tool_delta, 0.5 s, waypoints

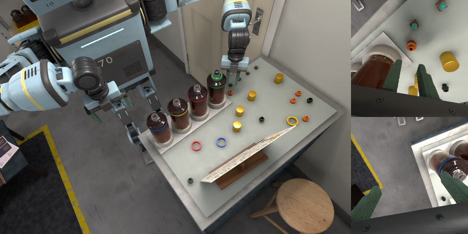R -308 622 412, 0 100 1, 89 0 46, 110. L 153 808 657, -7 96 -25, 97 1 -25, 29. Base. Camera 910, -12 85 51, 99 14 0

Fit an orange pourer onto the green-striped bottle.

R500500500 L511500539501497506500
